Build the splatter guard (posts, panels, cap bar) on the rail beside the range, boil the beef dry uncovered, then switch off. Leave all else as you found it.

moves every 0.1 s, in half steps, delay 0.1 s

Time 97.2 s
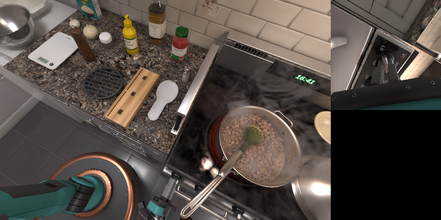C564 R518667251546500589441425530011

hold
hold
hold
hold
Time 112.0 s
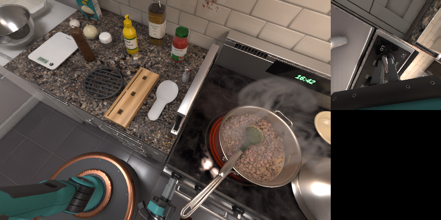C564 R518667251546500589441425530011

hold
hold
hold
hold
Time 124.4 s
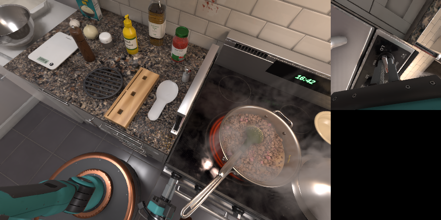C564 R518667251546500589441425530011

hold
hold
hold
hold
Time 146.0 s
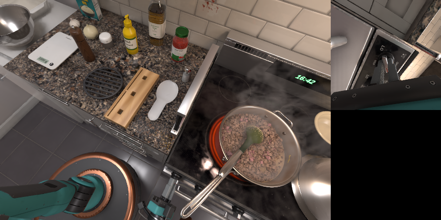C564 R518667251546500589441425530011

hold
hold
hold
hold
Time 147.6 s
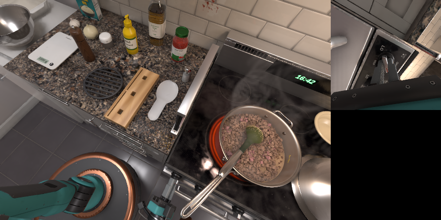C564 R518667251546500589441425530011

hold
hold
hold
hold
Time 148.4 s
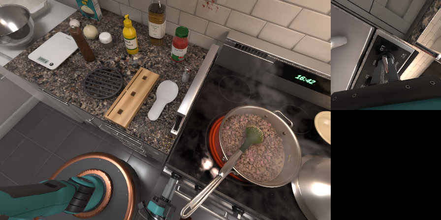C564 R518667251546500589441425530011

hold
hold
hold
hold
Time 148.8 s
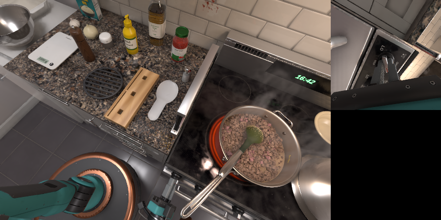C564 R518667251546500589441425530011

hold
hold
hold
hold
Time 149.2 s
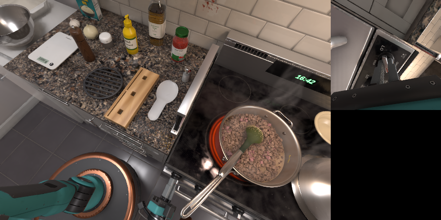C564 R518667251546500589441425530011

hold
hold
hold
hold
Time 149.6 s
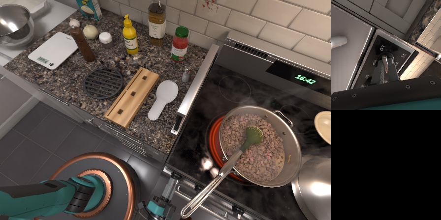C564 R518667251546500589441425530011

hold
hold
hold
hold
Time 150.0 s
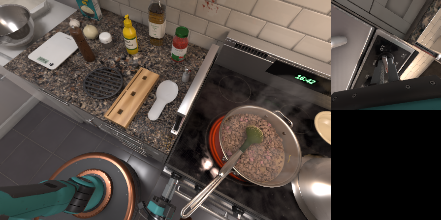C564 R518667251546500589441425530011

hold
hold
hold
hold
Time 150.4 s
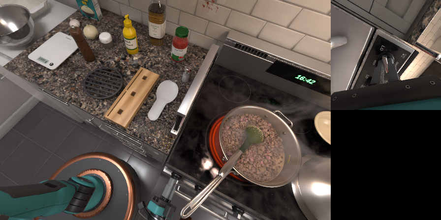C564 R518667251546500589441425530011

hold
hold
hold
hold
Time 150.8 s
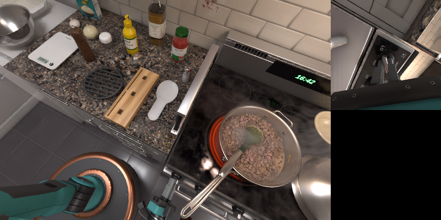C564 R518667251546500589441425530011

hold
hold
hold
hold
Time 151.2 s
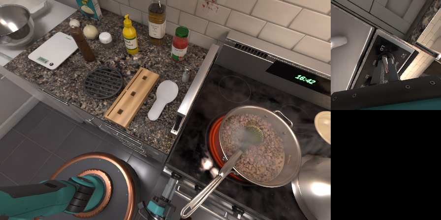C564 R518667251546500589441425530011

hold
hold
hold
hold
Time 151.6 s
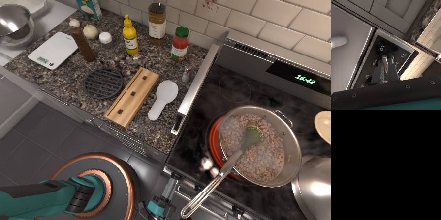C564 R518667251546500589441425530011

hold
hold
hold
hold
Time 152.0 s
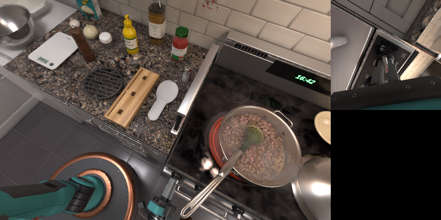C564 R518667251546500589441425530011

hold
hold
hold
hold
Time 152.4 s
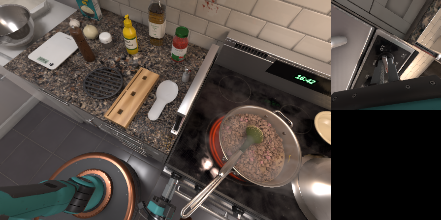C564 R518667251546500589441425530011

hold
hold
hold
hold
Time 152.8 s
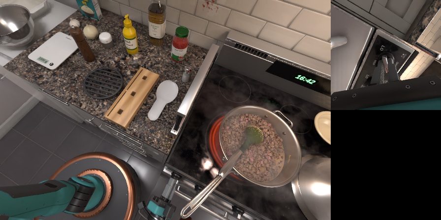C564 R518667251546500589441425530011

hold
hold
hold
hold
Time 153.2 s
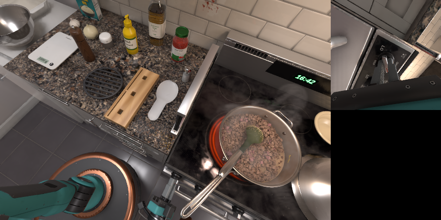C564 R518667251546500589441425530011

hold
hold
hold
hold
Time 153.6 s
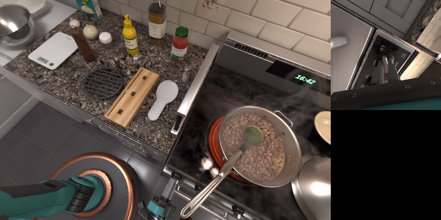C564 R518667251546500589441425530011

hold
hold
hold
hold
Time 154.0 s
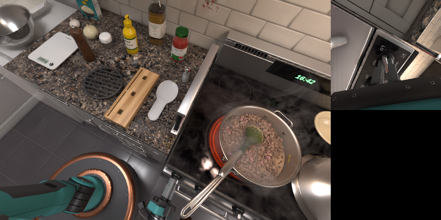C564 R518667251546500589441425530011

hold
hold
hold
hold
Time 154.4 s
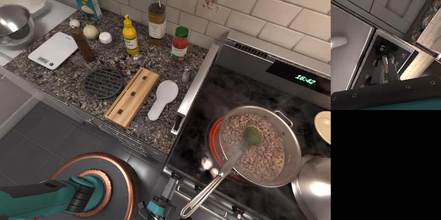C564 R518667251546500589441425530011

hold
hold
hold
hold
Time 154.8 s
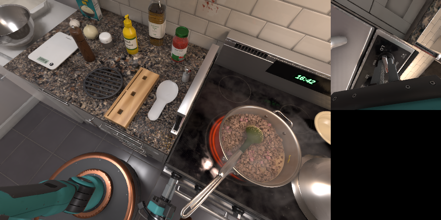C564 R518667251546500589441425530011

hold
hold
hold
hold
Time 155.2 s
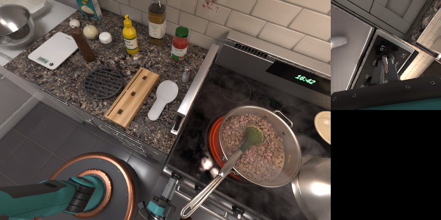C564 R518667251546500589441425530011

hold
hold
hold
hold
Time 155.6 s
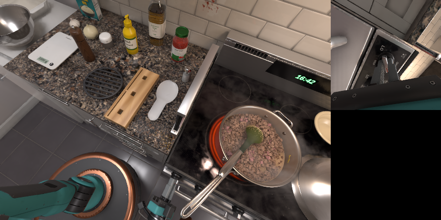C564 R518667251546500589441425530011

hold
hold
hold
hold
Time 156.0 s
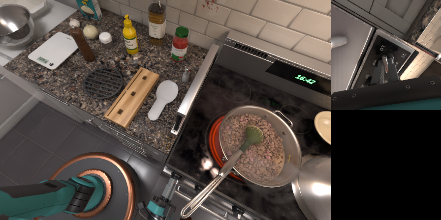C564 R518667251546500589441425530011

hold
hold
hold
hold
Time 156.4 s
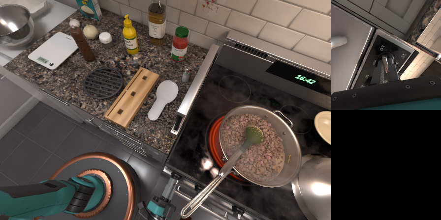C564 R518667251546500589441425530011

hold
hold
hold
hold
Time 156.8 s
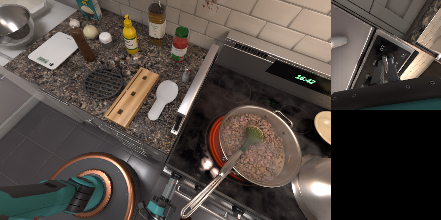C564 R518667251546500589441425530011

hold
hold
hold
hold
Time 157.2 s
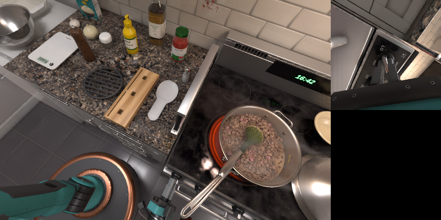C564 R518667251546500589441425530011

hold
hold
hold
hold
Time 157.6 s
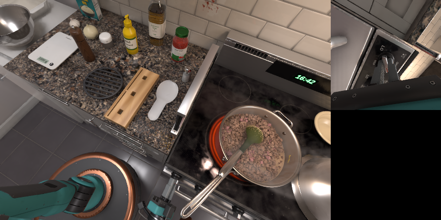C564 R518667251546500589441425530011

hold
hold
hold
hold
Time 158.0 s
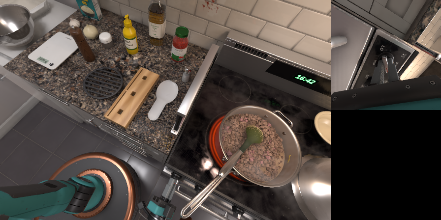C564 R518667251546500589441425530011

hold
hold
hold
hold
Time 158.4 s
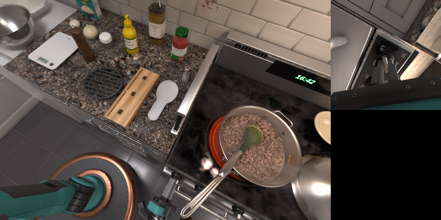C564 R518667251546500589441425530011

hold
hold
hold
hold
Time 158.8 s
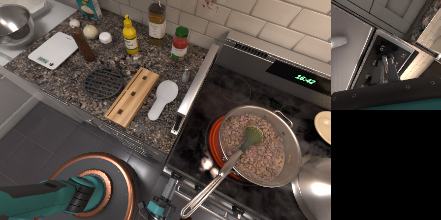C564 R518667251546500589441425530011

hold
hold
hold
hold
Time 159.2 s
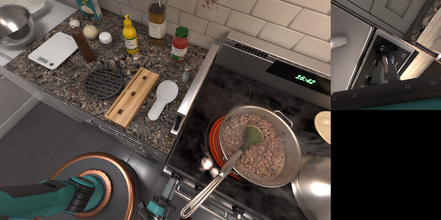C564 R518667251546500589441425530011

hold
hold
hold
hold
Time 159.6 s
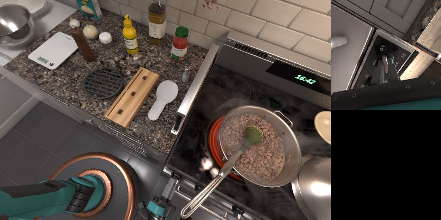C564 R518667251546500589441425530011

hold
hold
hold
hold
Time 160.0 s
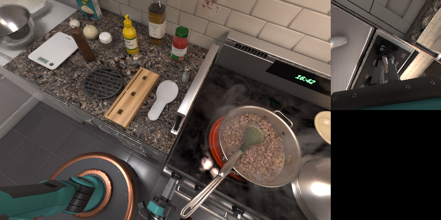C564 R518667251546500589441425530011

hold
hold
hold
hold
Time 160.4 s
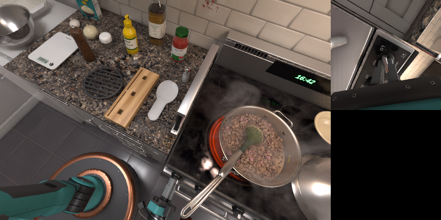C564 R518667251546500589441425530011

hold
hold
hold
hold
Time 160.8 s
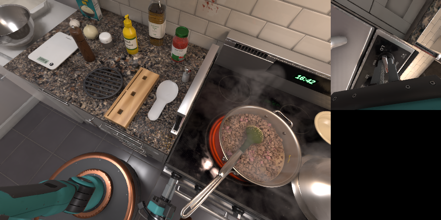C564 R518667251546500589441425530011

hold
hold
hold
hold
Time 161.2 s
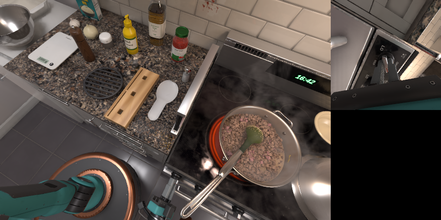C564 R518667251546500589441425530011

hold
hold
hold
hold
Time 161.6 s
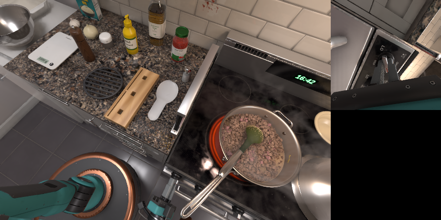C564 R518667251546500589441425530011

hold
hold
hold
hold
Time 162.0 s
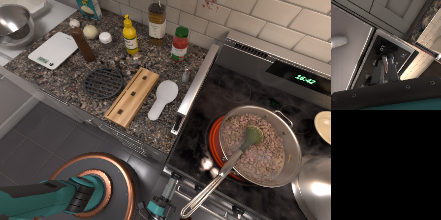C564 R518667251546500589441425530011

hold
hold
hold
hold
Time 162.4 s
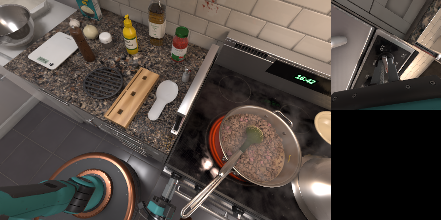C564 R518667251546500589441425530011

hold
hold
hold
hold
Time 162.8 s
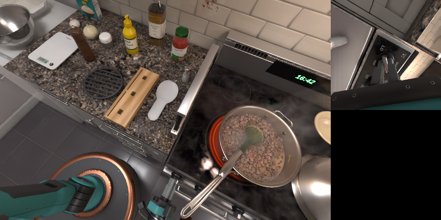C564 R518667251546500589441425530011

hold
hold
hold
hold
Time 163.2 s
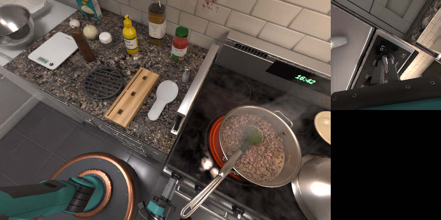C564 R518667251546500589441425530011

hold
hold
hold
hold
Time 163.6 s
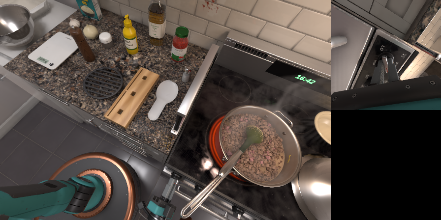C564 R518667251546500589441425530011

hold
hold
hold
hold
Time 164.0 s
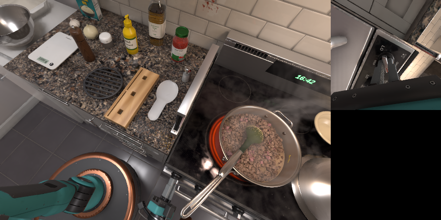C564 R518667251546500589441425530011

hold
hold
hold
hold
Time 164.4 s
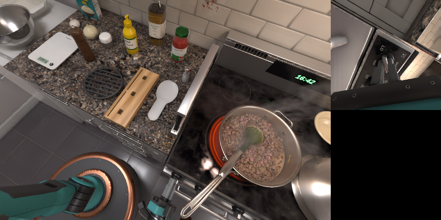C564 R518667251546500589441425530011

hold
hold
hold
hold
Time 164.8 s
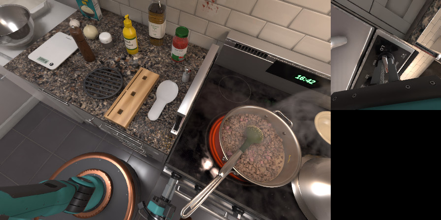C564 R518667251546500589441425530011

hold
hold
hold
hold
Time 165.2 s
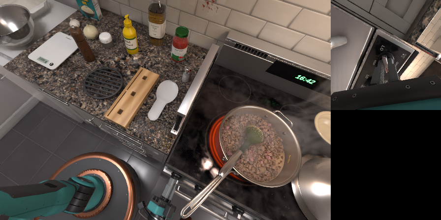C564 R518667251546500589441425530011

hold
hold
hold
hold
